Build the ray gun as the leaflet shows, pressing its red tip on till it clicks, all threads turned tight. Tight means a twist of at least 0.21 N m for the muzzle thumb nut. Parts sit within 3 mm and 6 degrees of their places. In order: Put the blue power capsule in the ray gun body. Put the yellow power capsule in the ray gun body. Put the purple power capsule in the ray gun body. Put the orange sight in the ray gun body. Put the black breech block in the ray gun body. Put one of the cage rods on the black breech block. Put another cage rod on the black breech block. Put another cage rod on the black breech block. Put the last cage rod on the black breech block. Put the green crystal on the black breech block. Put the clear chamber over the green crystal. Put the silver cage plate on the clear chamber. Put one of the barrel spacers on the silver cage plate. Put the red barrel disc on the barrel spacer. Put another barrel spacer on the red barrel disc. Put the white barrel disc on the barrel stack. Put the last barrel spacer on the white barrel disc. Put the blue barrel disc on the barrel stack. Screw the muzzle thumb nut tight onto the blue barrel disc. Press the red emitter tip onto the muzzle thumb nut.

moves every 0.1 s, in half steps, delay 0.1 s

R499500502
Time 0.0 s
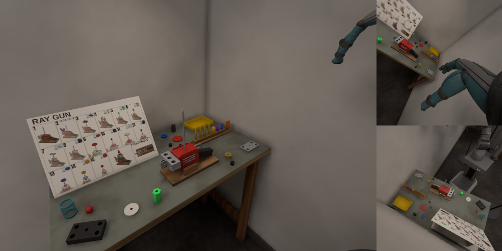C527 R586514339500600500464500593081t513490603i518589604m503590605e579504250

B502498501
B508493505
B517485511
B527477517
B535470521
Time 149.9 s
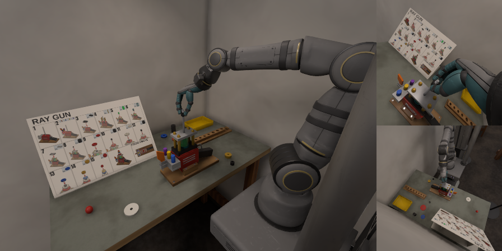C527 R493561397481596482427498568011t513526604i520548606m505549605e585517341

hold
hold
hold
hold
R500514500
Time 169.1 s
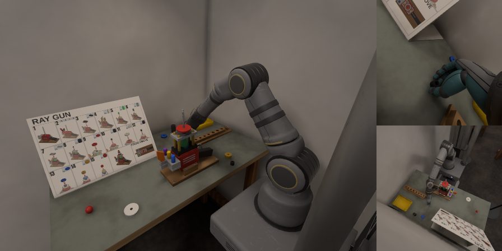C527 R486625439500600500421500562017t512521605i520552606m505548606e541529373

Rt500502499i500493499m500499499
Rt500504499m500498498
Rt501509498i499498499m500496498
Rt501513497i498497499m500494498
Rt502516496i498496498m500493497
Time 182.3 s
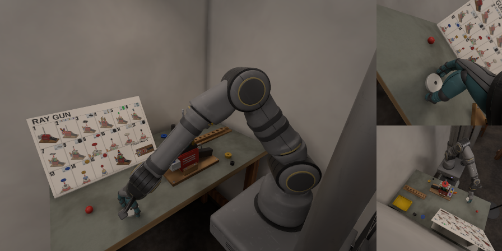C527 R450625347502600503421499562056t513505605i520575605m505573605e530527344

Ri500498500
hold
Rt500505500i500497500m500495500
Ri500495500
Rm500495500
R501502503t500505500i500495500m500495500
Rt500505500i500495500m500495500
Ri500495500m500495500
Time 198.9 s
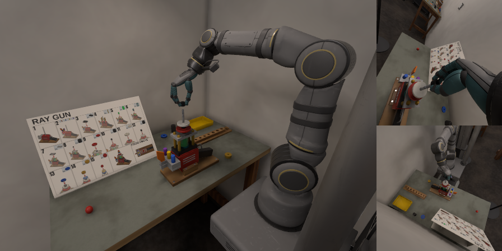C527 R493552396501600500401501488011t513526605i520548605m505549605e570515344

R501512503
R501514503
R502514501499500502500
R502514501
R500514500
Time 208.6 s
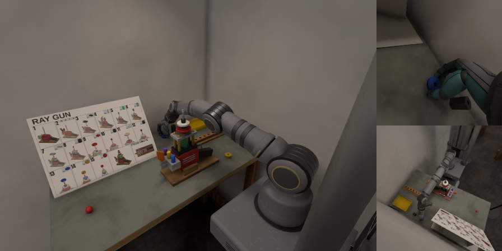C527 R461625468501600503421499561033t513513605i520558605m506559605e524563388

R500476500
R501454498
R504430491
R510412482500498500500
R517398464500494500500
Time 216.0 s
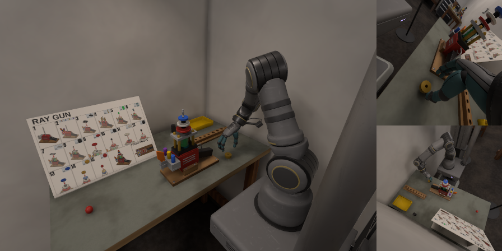C527 R543615417500600500407500463052t513507605i520571606m506571606e550523367

hold
hold
hold
R499516502t500502500i499498500m500497500
R499532502t500505500i499496500m500495500
R499538502499498502500m500495500
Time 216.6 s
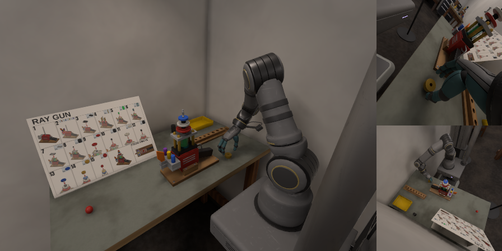C527 R543618417501600500407501463051t513507605i520571606m506570606e549524370

R500532500t500504500i500496500m500494500
R500520500t500504500i500495500m500494500
Rt500504500i500495500m500494500
Rt500504500i500495500m500494500
Rt500504500i500494500m500494500
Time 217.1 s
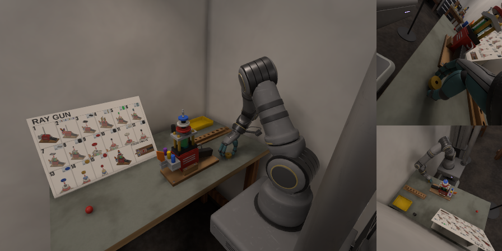C527 R543624417500600500407500462037t513513605i520564606m506562606e547527373

Rt500505500i500494500m500494500
Rt500505500i500494500m500494500
Rt500500499i500494499m500499499
Ri500493500
Rt500505499i500498499m500496498
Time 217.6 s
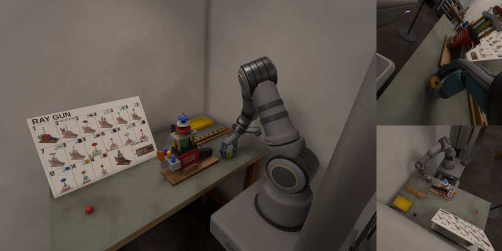C527 R543624417500600500407500462028t513516605i520557606m506556606e547527373

Rt501514498i500497499m499493498
Rt501517497i499496498m499492498
hold
Rt501514497i499494498
hold
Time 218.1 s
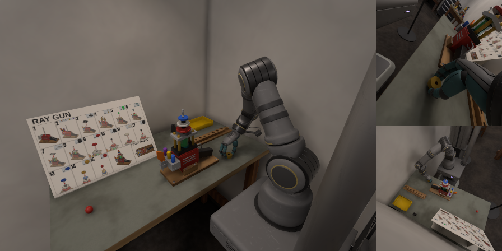C527 R543624417500600500407500462026t513517604i520556605m505555606e547527373

R499488502i499493498m500492497
R500468500t500514497e503488482
R497434501t500515497e515474461
R494394498500502500500e534460436
R485362494m500492497
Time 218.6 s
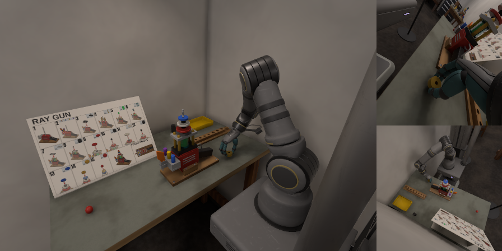C527 R543620417500600500407500462025t513517604i520556605m505555606e548525371

R476342490t501516496i499493498
R461338484500502500500t501518496i499492498m500490496
R447340477
R430348470500504500500
R415356464
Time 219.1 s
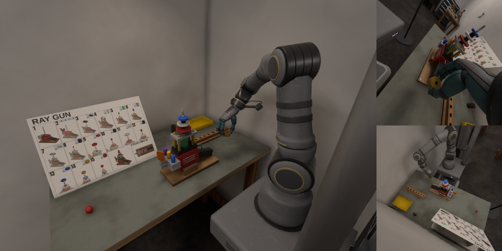C527 R537591415500600501407501463025t513518604i520556605m505555605e562516354

R402366459497506501500
R391374456497506501500
R381384452497508501500
R376390449
R372400448499508502500
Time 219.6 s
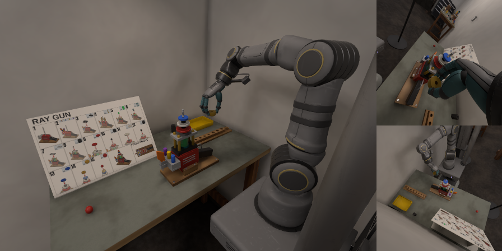C527 R518564407501600501406501466025t513518605i520556605m506555605e571515346

R370410447
R390442453499506502500
R425488468
R460518483
R484522496
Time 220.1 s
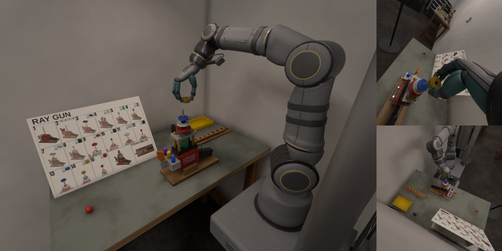C527 R495549397501600500405501470025t513518605i520556605m506555605e566515347

hold
R499504502500500500500
hold
hold
R502502501
R502508501
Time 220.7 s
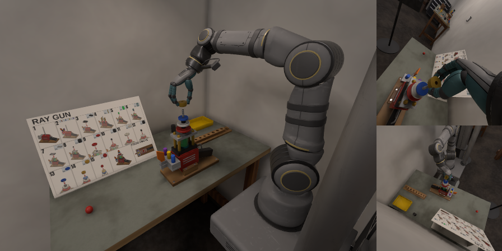C527 R493551396500600500404500470025t513518605i520556605m506555605e566515347

R501512503501500503500
R501514503
R503514503
R501514503
R501516503
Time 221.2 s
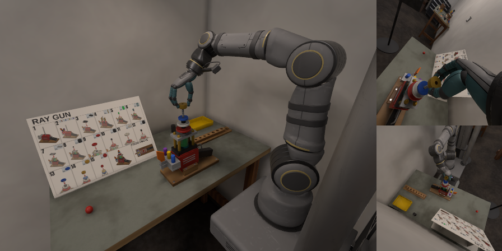C527 R493554396499600501404499470025t513518605i520556605m506555605e567515347

R499516502
R502514501
R502514501
R502514501
R501516503
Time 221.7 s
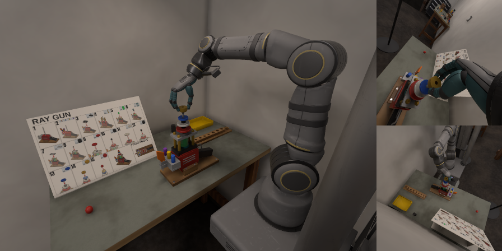C527 R493557396499600501404499470025t513518605i520556605m506555605e567515347

R501514503
R502514501
R500514500
R500514500
hold
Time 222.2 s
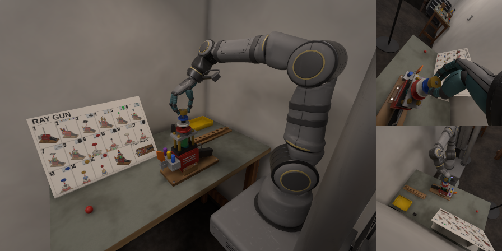C527 R493560396499600501404500471025t513518605i520556605m506555605e567515346

R501506503
Rt500518496m499489495
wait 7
Rt500513497i499494498m500492496
R504498502t500504499i500498499m500497499
R507498503t500499500i500501500m500501500
R509498504t500499500i500501500m500501500
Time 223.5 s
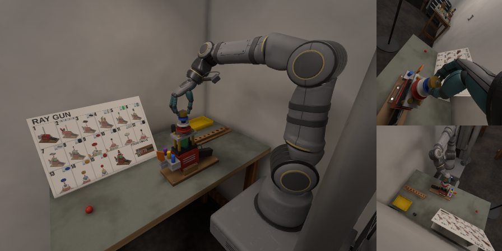C527 R493561396499600501404500470026t513518605i520556605m505555605e567515347

R513498505t500498500i500501500m500501500
R517500505t500497500i500501500m500501500
R521500507t500494500i500505500m500505499
R526500511t500490500i499510500m500511499
R528500527t500487500i499516499m500517498
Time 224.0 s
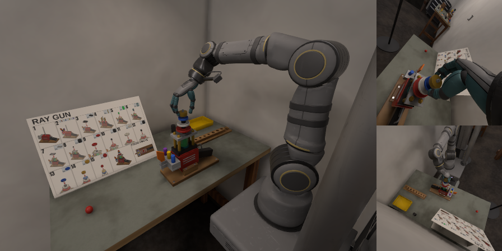C527 R495561397499600501404499470036t513514605i520563606m505563606e568515346

R528500542t500484500i499519498m500521497
R528500551t500490500i499516497m500517497
R532500548i499509498m500506500
R539500530i500503499m500497501
R546500509i500499501
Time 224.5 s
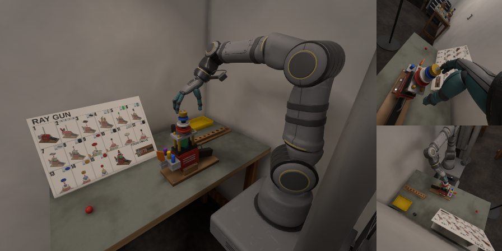C527 R500561404499600501404499470078t513498605i519589603m505587603e566515348

R545500486i501495502m500496501
R538500466i501491503
R527500451i503488504
R516500437499496497500i507488504
R494502437i508494502m502500500
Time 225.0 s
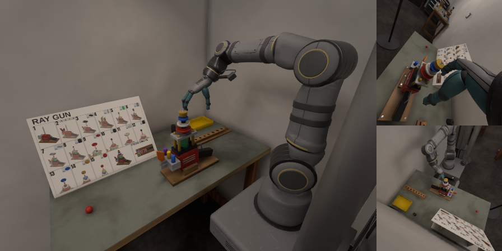C527 R508561403499600501404499473072t513498605i512584604m503581605e573515345

R477502451i505498500
R459504469i502501499m502507500
R450504490m502510501
R450504516i499502500m501514501
R456504538m499515500
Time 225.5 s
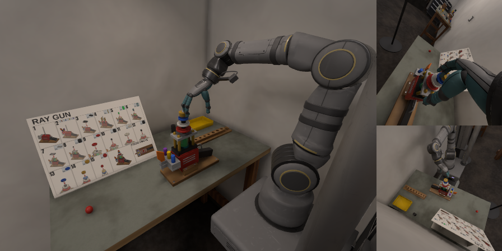C527 R505561394499600501404500471065t513498605i521579605m507572605e577515342

R468504554m496512499
R485502557m495503499
R504500552m497498500
R522500546m499494501
R539500532i498493501m500494501
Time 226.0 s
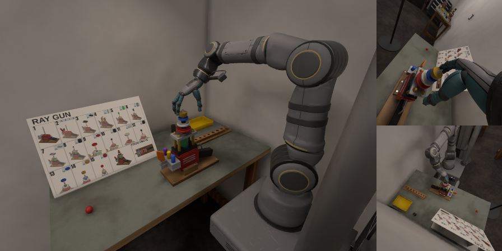C527 R499561401500600500405500470077t513498605i521586604m505587605e567515347

R549500512i499491501m501495500
R547500485i500490502
R539500464i501491501
R526500450
R513500449i502499500
